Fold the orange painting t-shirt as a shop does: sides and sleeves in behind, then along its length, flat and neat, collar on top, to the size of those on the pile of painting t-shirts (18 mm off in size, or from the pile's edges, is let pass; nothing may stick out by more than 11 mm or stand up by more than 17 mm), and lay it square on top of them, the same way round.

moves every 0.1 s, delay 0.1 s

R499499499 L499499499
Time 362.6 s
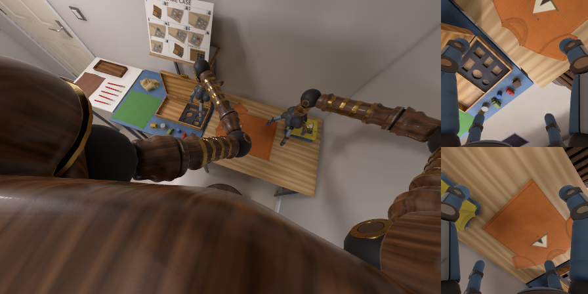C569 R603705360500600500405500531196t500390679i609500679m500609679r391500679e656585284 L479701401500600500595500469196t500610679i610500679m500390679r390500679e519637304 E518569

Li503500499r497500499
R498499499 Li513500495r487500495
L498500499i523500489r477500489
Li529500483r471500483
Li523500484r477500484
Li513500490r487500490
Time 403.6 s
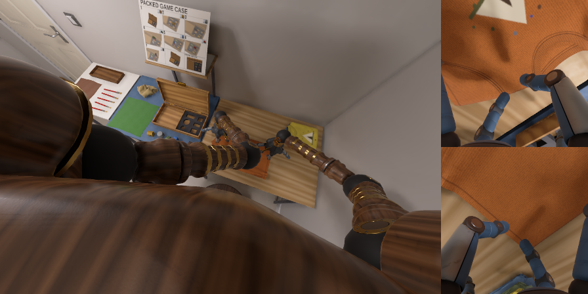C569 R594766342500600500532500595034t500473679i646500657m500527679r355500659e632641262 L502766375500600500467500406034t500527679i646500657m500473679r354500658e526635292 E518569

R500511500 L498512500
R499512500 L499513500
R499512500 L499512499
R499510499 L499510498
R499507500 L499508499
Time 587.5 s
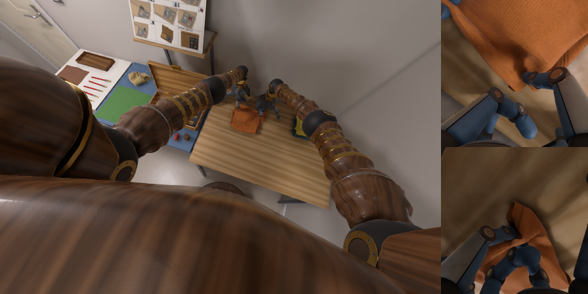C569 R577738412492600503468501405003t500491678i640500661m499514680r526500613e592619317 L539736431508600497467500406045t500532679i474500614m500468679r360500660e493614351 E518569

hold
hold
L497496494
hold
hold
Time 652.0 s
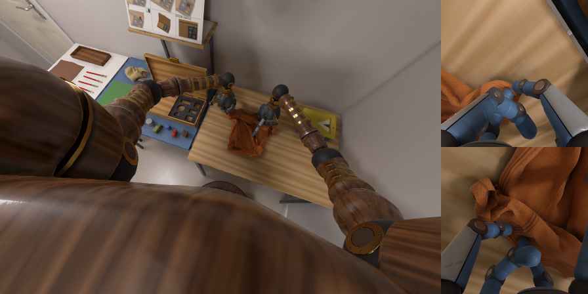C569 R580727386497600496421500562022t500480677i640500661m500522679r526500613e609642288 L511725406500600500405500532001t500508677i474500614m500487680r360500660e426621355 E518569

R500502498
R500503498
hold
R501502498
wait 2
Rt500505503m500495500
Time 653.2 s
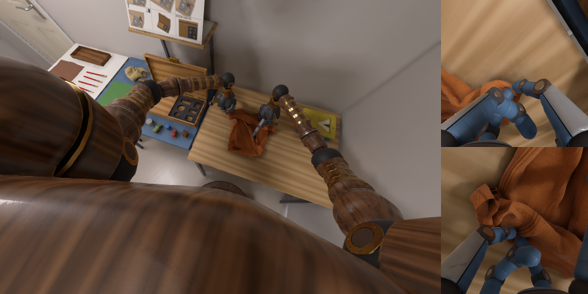C569 R580728386497600496421500562002t500493677i640500661m501514678r526500613e609642288 L511725407500600500405500532001t500508677i474500614m500487680r360500660e426621355 E518569

Rt500503498m499495499
Rm499494499
Rm499493498
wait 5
R501492496 L500490498
R501481494 L501481497
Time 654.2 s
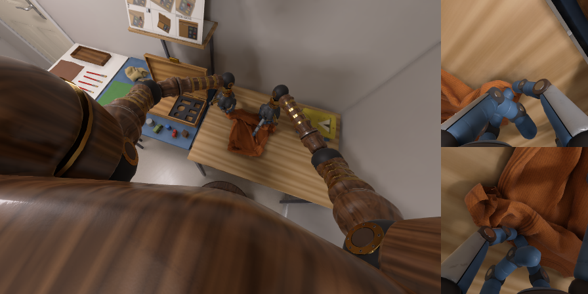C569 R580728386496600497421499562000t500492677i640500661m500511679r526500613e609642288 L511725407500600500405500532001t500508677i474500614m500487680r360500660e427621355 E518569

R500474494 L501478497
R500474494 L500479497
R499478493500498499500 L499482495
R498483492500495499500 L499484493
R497483491500493500500 L498484490
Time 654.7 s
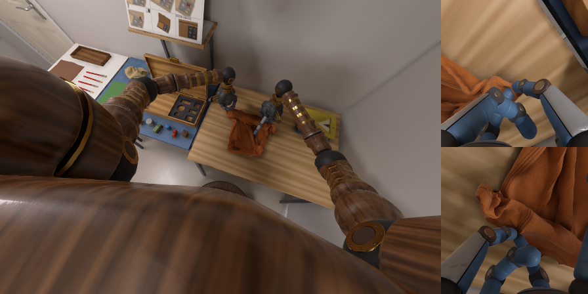C569 R580716383497600497421500561000t500493677i640500661m500511679r526500613e612642285 L511714405500600500405500531001t500507677i474500614m500487680r360500660e422618356 E518569

R498480489500492500500 L497481489e493492503
R497477487501492499500 L497478488
R496476486501491499500e510495497 L497476487
R496475485500491499500 L497476486
R497475486500491499500 L497476487
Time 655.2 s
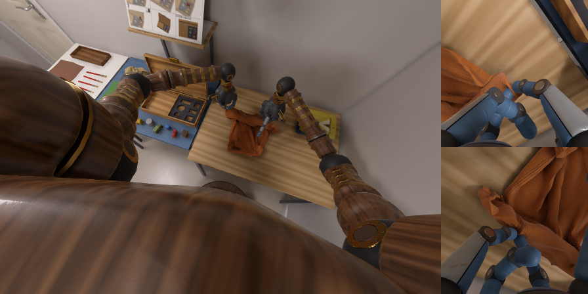C569 R578705377499600498412500548000t500493677i640500661m500511679r526500613e617642281 L510704399500600500405500532001t500507677i474500614m500487680r360500660e416614356 E518569

R496477487500491500500 L497478488
R497479488500492500500 L497480489
R498482490500493500500 L498483490
R498485492500495499500 L498486492
R499491495500497500500 L499492495
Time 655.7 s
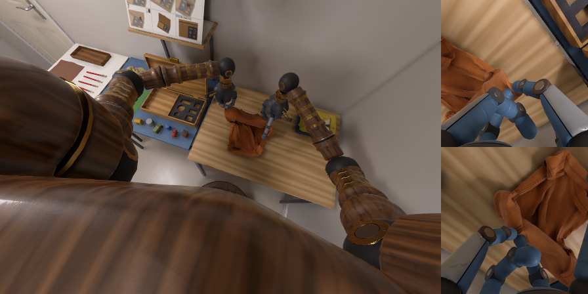C569 R576693371500600499406500533000t500493677i640500661m500511679r526500613e621641279 L509692393500600500405500532001t500507677i474500614m500487680r360500660e411611356 E518569

hold
hold
L500499499
hold
L500498499
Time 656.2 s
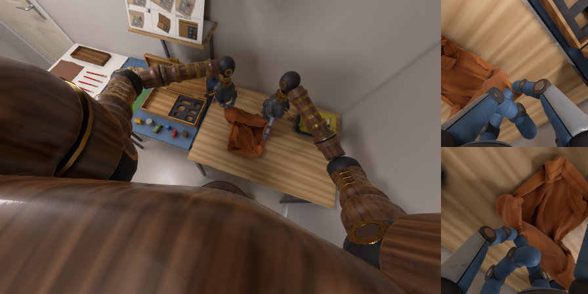C569 R576691370500600499405500531000t500493677i640500661m500511679r526500613e622640279 L508691392500600500405500532001t500507677i474500614m500487680r360500660e411611356 E518569

R500496498 L500496499e503494503
R500491499e501490503 L500492499e502490503
R500487499e501485503 L500487499e503487501
R500484499e500482503 L500484498e503485501
R500481498e499480503 L500480498e503482501
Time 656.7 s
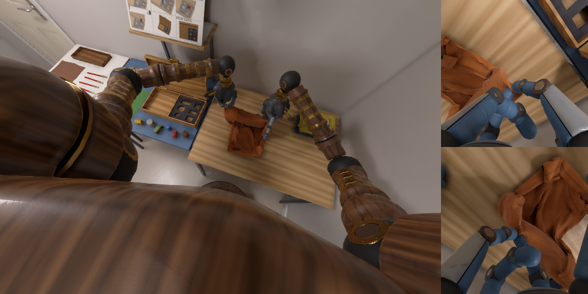C569 R576690370500600499405500531000t500493677i640500661m500511679r526500613e622640279 L508690392500600500405500532001t500507677i474500614m500487680r360500660e411610357 E518569

R500478498e499478503 L500477499e502480501
R500474499e500477504 L500474499e502477502
R500475499e500478504 L500475499e502478502
R500478499e499479503 L500478499e503481501
R501480499e499479503 L500480499e503481501
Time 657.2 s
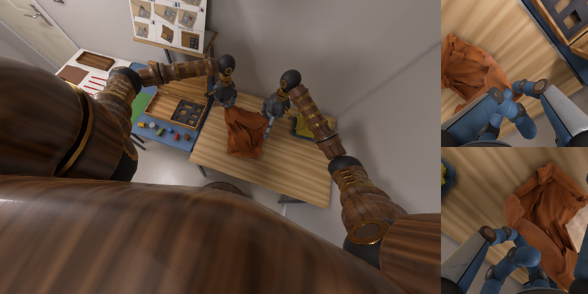C569 R576689370500600499405500531000t500493677i640500661m500511679r526500613e622639279 L508689392500600500405500532001t500507677i474500614m500487680r360500660e410609357 E518569

R501480499e500479503 L500480499e503480501
R500481499e499479503 L500480499e503481501
R500480498e499479503 L500480498e503481501
R500480498e499479502 L500480498e503481501
R500479499e499478503 L500479499e503480501
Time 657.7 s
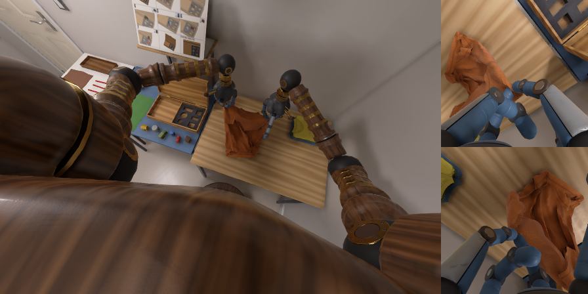C569 R576689370500600499405500531000t500493677i640500661m500511679r526500613e622640279 L508689392500600500405500532001t500507677i474500614m500487680r360500660e410609357 E518569

R500479499e499478503 L500479499e503480501
R500478499e500478503 L500478499e503479501
R500479498e500478503 L500479499e503480501
R500480498e500478503 L500480499e503480501
R501479499e499478503 L500479498e503480501
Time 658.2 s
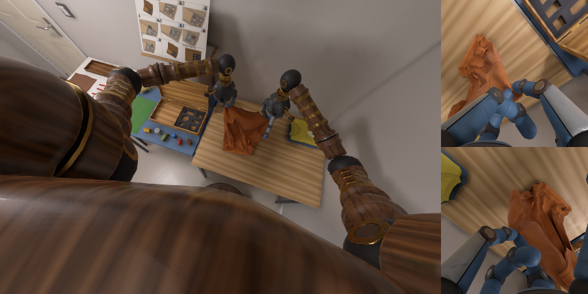C569 R576689370500600499405500531000t500493677i640500661m500511679r526500613e622639279 L508689392500600500405500532001t500507677i474500614m500487680r360500660e410609357 E518569

R501479499e499478503 L500478498e503479501
R500479498e499478503 L500478499e503479501
R500478498e499478503 L500478499e503479501
R500478499e499477503 L500478499e503479501
R500478499e499477503 L500478498e503479501
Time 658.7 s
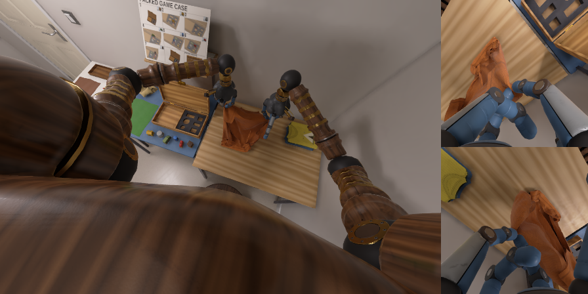C569 R576689370500600499405500531000t500493677i640500661m500511679r526500613e622640279 L508689392500600500405500532001t500507677i474500614m500487680r360500660e410609357 E518569

R500479498e500477503 L500479498e503479501
R500478498e500477503 L500478499e503479502
R500478499e499478504 L500478499e503479502
R500479499e499478504 L500478498e503480501
R500479498e499478503 L500479498e503480501
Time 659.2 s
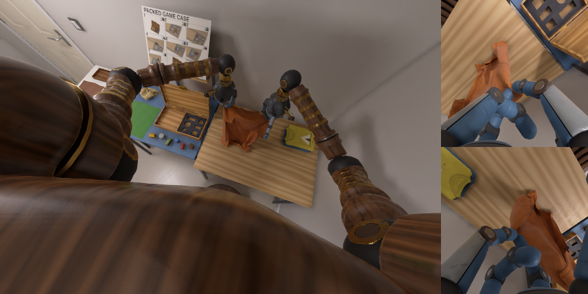C569 R576689370500600499405500531000t500493677i640500661m500511679r526500613e622640279 L508689392500600500405500532001t500507677i474500614m500487680r360500660e410609357 E518569

R501478498e500478503 L500479499e504479501
R500480498e499478503 L500480499e504480501
R500482499e499478503 L501481498e504481501
R500485499e498479502 L501484498e504482501
R500488498e499484502 L500488499e504486501
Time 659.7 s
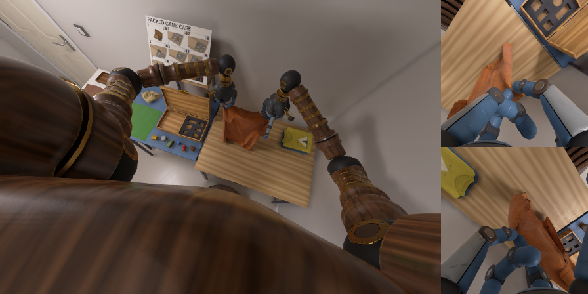C569 R576690370500600499405500531000t500494677i640500661m500511679r526500613e622640279 L508689392500600500405500532001t500507677i474500614m500487680r360500660e410610356 E518569

R500492498e499491503 L499492499e503492501
hold
hold
R500499499 L500499499
hold
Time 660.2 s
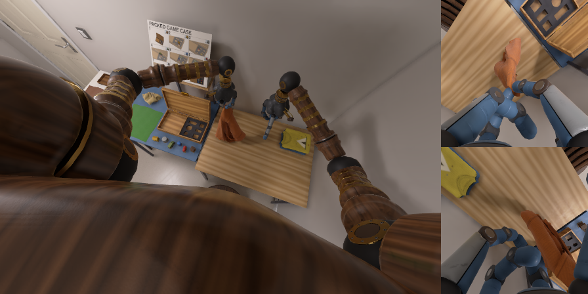C569 R576691370500600499405500531000t500494676i640500661m500510679r526500613e622640278 L508691392500600500405500532001t500507677i474500614m500487680r360500660e410610356 E518569

R500499498
hold
hold
hold
hold
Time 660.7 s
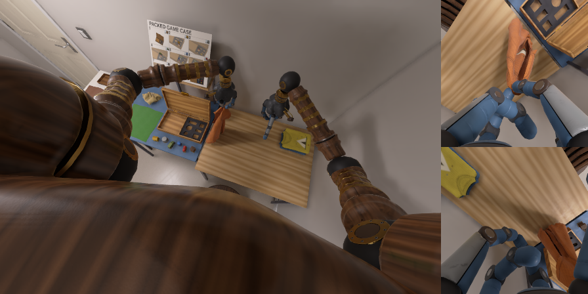C569 R576691370500600499405500531000t500494676i640500661m500510679r526500613e622640278 L508691392500600500405500532001t500507677i474500614m500487680r360500660e410610356 E518569

hold
hold
hold
hold
hold
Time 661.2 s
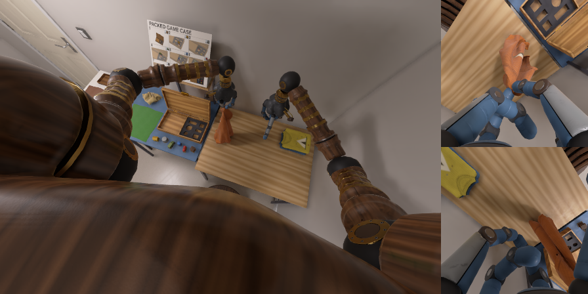C569 R576691370500600499405500531000t500494676i640500661m500510679r526500613e622640278 L508691392500600500405500532001t500507677i474500614m500487680r360500660e410610356 E518569

hold
hold
hold
hold
hold
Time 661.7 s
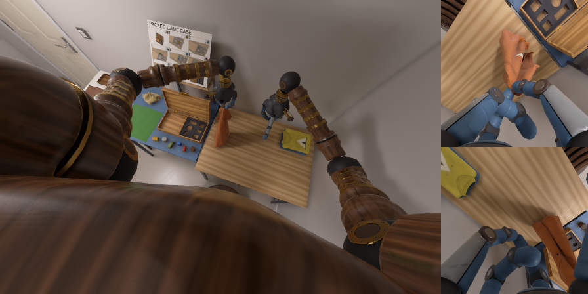C569 R576691370500600499405500531000t500494676i640500661m500510679r526500613e622640278 L508691392500600500405500532001t500507677i474500614m500487680r360500660e410610356 E518569

hold
hold
hold
hold
hold
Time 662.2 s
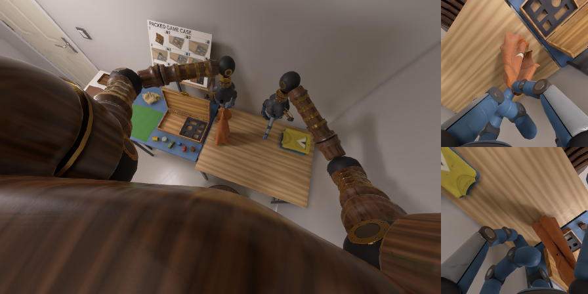C569 R576691370500600499405500531000t500494676i640500661m500510679r526500613e622640278 L508691392500600500405500532001t500507677i474500614m500487680r360500660e410610356 E518569

hold
hold
hold
hold
hold
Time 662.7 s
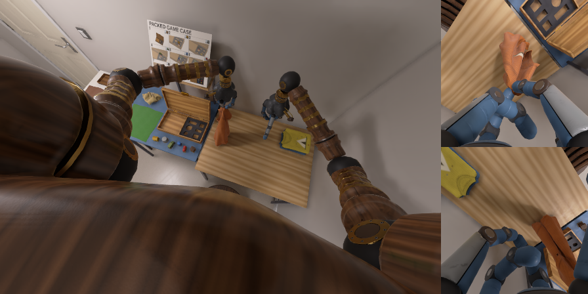C569 R576691370500600499405500531000t500494676i640500661m500510679r526500613e622640278 L508691392500600500405500532001t500507677i474500614m500487680r360500660e410610356 E518569

hold
hold
hold
hold
Rt500490503m500505501
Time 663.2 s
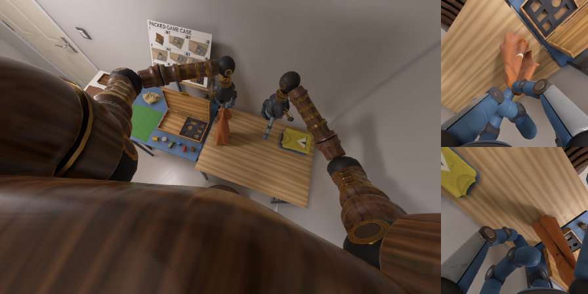C569 R576691370500600499405500531000t500494676i640500661m500510679r526500613e622640278 L508691392500600500405500532001t500507677i474500614m500487680r360500660e410610356 E518569

hold
Rt500490502m500505500
Rt500490502m500505501
Rt500490501m500505500
Rt500490501m500505500
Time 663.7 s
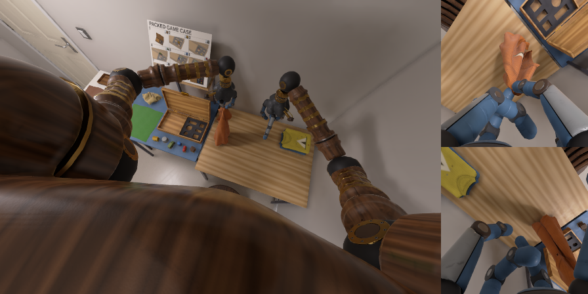C569 R576691370500600499405500531017t500480679i640500661m500516679r526500613e622640278 L508691392500600500405500532001t500507677i474500614m500487680r360500660e410610356 E518569

Rt500490501m500505500
Rt500490500m500505500
Rt500490500m500505500
Rt500490500m500505500
Rt500491500m500505500
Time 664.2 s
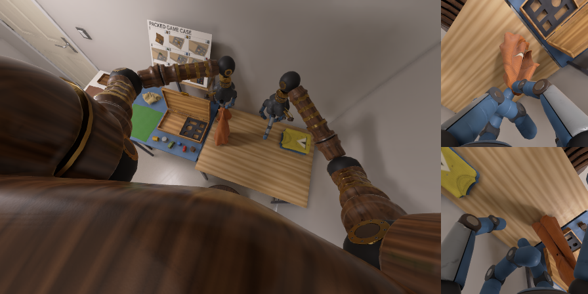C569 R576691370500600499405500531040t500464680i640500661m500523679r526500613e622640278 L508691392500600500405500532001t500507677i474500614m500487680r360500660e410610356 E518569

Rt500493499m500505500
Rt500497498m500505499
R501501497501499500500t500498499m500505499 L500498498
R501503495503498500500m500505499 L500497498500499500500
R501504494504497501500m500506500 L501496498500498500500
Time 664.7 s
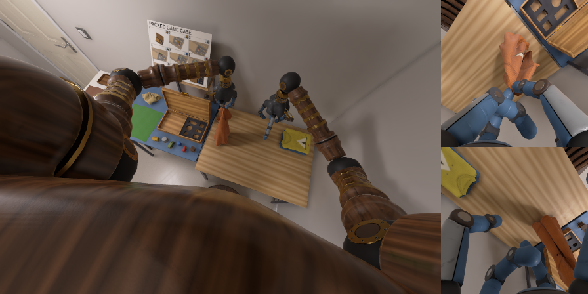C569 R576691369500600500405500530055t500456679i640500661m500530678r526500613e622640278 L508690392500600500405500531001t500507677i474500614m500487680r360500660e410610356 E518569

R501504494504497501500m500507500 L501494498500497500500
R501504494504497501500m500508501 L501492498500496499500
R500505493504496501500m500508501 L501491499500495499500
R500505494505496501500m500508501 L501489499501494500500
R500506494505496500500 L502488498501494500500
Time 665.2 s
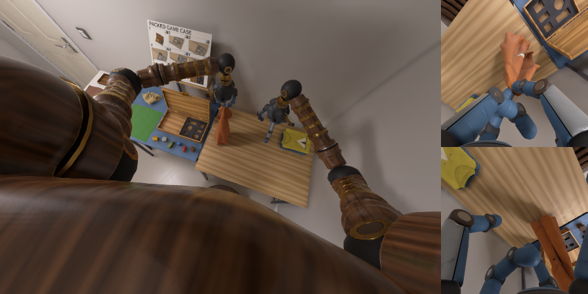C569 R576694367498600508403496523066t500456679i640500661m500541678r526500613e623644270 L508687392501600500403501524001t500507677i474500614m500487680r360500660e410610356 E518569

R499506494505496501500 L502486498500493499500
R499507493505496501500 L502484498500492499500
R500507493506496501500 L502483498500491499500
R499507493506496501500 L502483498500490499500
R498507492506495501500 L502482498501489499500
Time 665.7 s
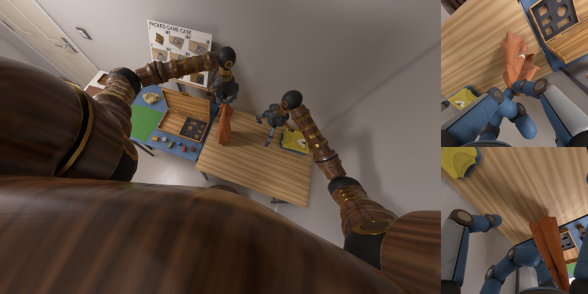C569 R576698365496598518401493515070t500456679i640500661m500545679r526500613e624648260 L510679392502600501400502509001t500507677i474500614m500487680r360500660e409609356 E518569

R498507492507495501500 L502481498501488499500e502495503
R498508493507495501500 L503481498500488499500
R498509492506495501500 L503481498500488499500
R498509492506494501500 L503481499500487499500
R497508493507494501500 L503481499501486499500
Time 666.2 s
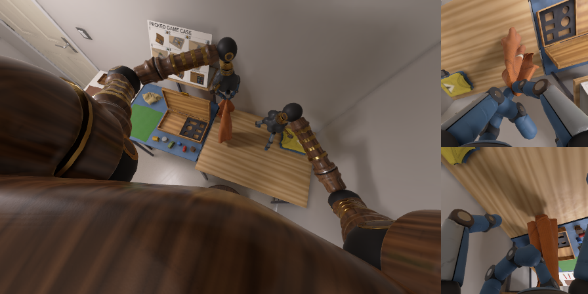C569 R574703362491595529401490504070t500456679i640500661m500545679r526500613e623652248 L511669392504600502401504485001t500507677i474500614m500487679r360500660e410608357 E518569

R497508492508495501500 L503481498501486498500
R497509492507494502500 L503482497501486498500
R496509492507494502500 L503484498500485498500
R496509492507494501500 L503486498500485499500
R497509492508494501500 L503487498501485499500e505499503
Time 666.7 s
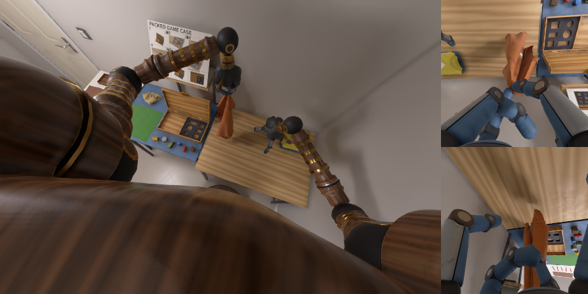C569 R572708359485590541401488491070t500456679i640500661m500545679r526500613e624654236 L513660392506600505409508458001t500507677i474500614m501487679r360500660e410609357 E518569

R497510493508494502500 L503489498501485499500e504498503
R496510493507494502500 L503490498500485498500e502492505
R495509492507494502500 L503492498500485498500e500487506
R495509492507494501500 L503495498501485498500e501492504
R496509493508494501500 L503497498501485498500e504501501
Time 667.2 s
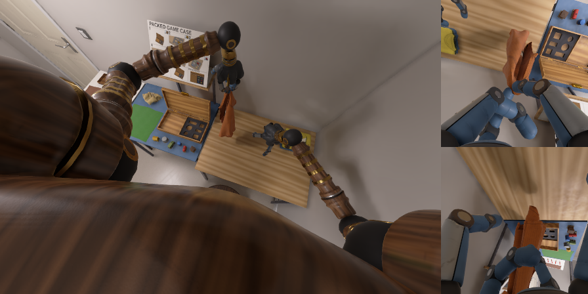C569 R570713356477583551403487478070t500456679i640500661m500545679r526500613e627652225 L515655392507599508426511434001t500507677i474500614m501487679r360500660e411606359 E518569

R495510493508494502500 L503498498501485498500
R495509493507494502500 L503499498500485498500
R495509494507494501500 L503499498500486499500
R495509494507495501500 L502499498501487499500e503496503
R495509494507495501500 L502500498501487499500e499485507
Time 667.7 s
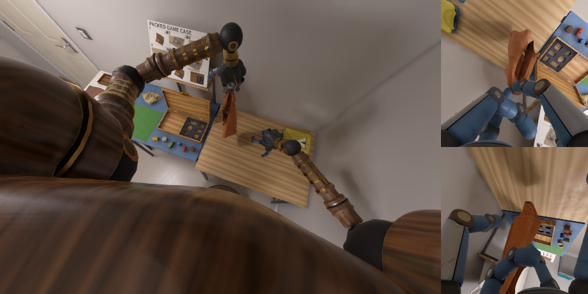C569 R567719354470574559407489466070t500456679i640500661m500545679r526500613e631649218 L517654392507599511447513416001t500507677i474500614m501487679r360500660e413609359 E518569

R494508494507494501500 L501499498501487499500
R493508494507494502500 L502499498501488498500
R494508494506495502500 L502499498500488498500
R495508495506495501500 L502499498500489499500
R494508495506495501500 L502499499501490499500e505502501
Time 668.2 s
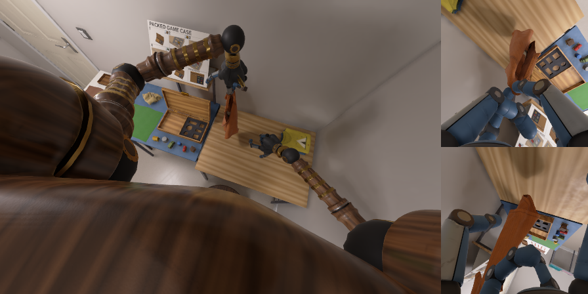C569 R564723351462566565411492455070t500456679i640500661m500545679r526500613e634646216 L518654391507599514470515406001t500507677i474500614m501487679r360500660e414608360 E518569

R494507495506495501500 L502499499501491499500
R494507495505496501500 L501499498500491499500
R494506496505496501500 L501499498500492499500e503498502
R494506495505496501500 L500499498501493499500e501492504
R495506496505496501500 L500499498501494499500e500490505
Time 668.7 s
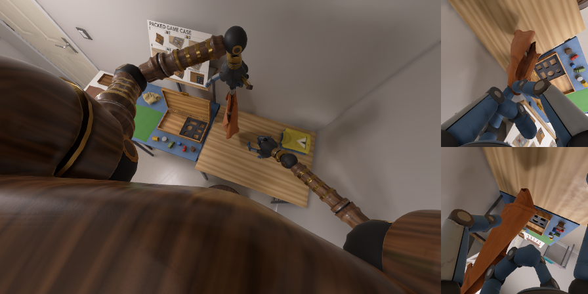C569 R560727349455558568415496447070t500456679i640500661m500545679r526500613e638643218 L519654391506599516486516402001t500507677i474500614m501487679r360500660e415608360 E518569

R495506496505496501500 L500499499500495499500e501491504
R494505496504497501500 L500499499500496500500
R495504497504497500500 L500499499500497500500
R494504497504497500500
R495504497503497500500 L499499498500499499500
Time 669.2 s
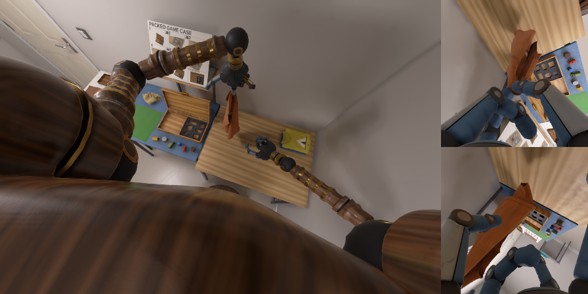C569 R558730348450551569419499441070t500456679i640500661m500545679r526500613e640642222 L520655391505599516494517402001t500507677i474500614m501487679r360500660e415606361 E518569

L499499498
hold
hold
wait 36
L499499499500499500500
R497500500 L499499499500497500500
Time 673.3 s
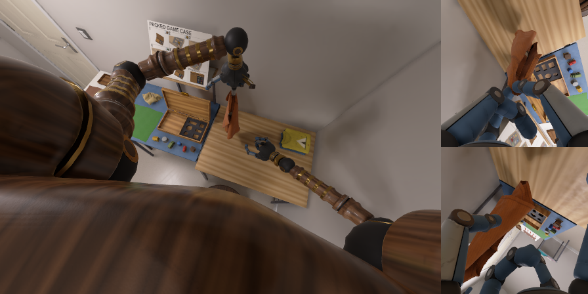C569 R557731348448550569420500440070t500456679i640500661m500545679r526500613e641641224 L520655391506598516495517402001t500507677i474500614m501487679r360500660e415606361 E518569

R495500501 L499499498500495499500
R494499502501500501500 L499499498500493499500
R494499502 L499499499500492499500
R494500502 L499499499500491499500
R493499503 L499499499500491498500e500501500
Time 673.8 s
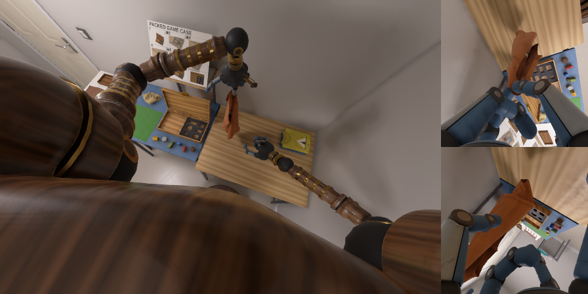C569 R555731349448549570420500440070t500456679i640500661m500545679r526500613e640642225 L520655391505598517505516401001t500507677i474500614m501487679r360500660e416608360 E518569

R492499503501500500500 L499499499499490498500e499493504
R492499503 L499499499499489498500e498487506
R492499504501500501500 L499499499500488498500
R491499504 L499499498499488498500
R491500504 L499499498499488498500e503504499
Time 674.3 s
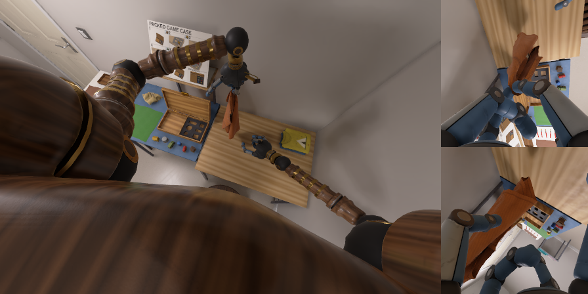C569 R551731351447548570420500440070t500456679i640500661m500545679r526500613e637645226 L520654391505598517526515405001t500507677i474500614m501487679r360500660e415606361 E518569

R491500504501501500500 L499499499500487498500
R491499504 L499499499500487497500
R491499504501500501500 L500499498499487497500e501498501
R491499504 L499499498499486498500e499487506
R491500504501500501500 L499499499500486498500
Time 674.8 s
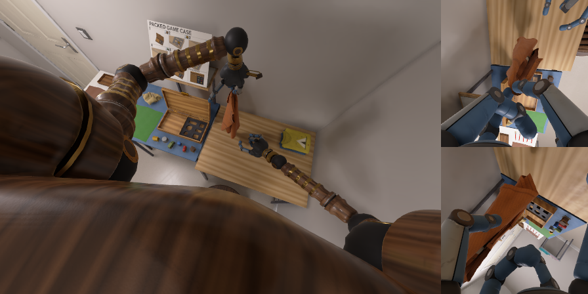C569 R546731354447546571420500440070t500456679i640500661m500545679r526500613e633648227 L520655391506598516549512414001t500507677i474500614m501487679r360500660e416608360 E518569

R491500504 L499499499499487498500
R491499504501500500500 L500499499499487497500
R491499504501500500500 L500499498500488497500e502503499
R492499503501500501500 L499499498500488498500e500493503
R492499503501500501500 L499499499499488498500e499489505
